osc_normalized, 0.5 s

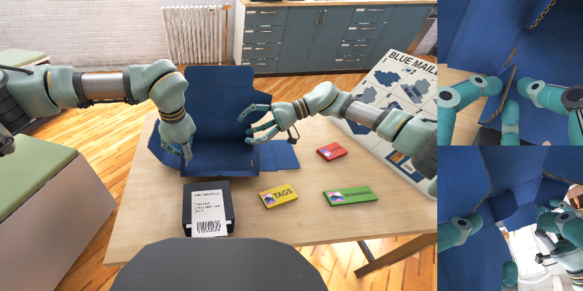R 584 -91 882, -3 89 -46, -63 34 70, 62, tips 0 -39 146, 34 20 147, -34 20 147. L 510 104 859, 13 -3 -99, 86 -49 13, 18, tips 0 17 146, 15 -9 146, -14 -8 146. Base. Head 0 44. Camera 106 0 1282, 71 0 -70, 0 -100 0

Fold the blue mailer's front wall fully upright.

[0.000, 0.000, 0.000, 0.000, 0.000, 0.000, 0.03, 0.000, -0.008, 0.000, 0.000, 0.000, 0.000, 0.000, 0.000, 0.000, 0.001, 0.001, -0.067, 0.000, 0.000, 0.000, 0.96, 0.000, -0.044, -0.001, -0.035, 0.019, 0.000, 0.035, 0.016, 0.000, 0.000, 0.000, 0.000, 0.000, 0.000]
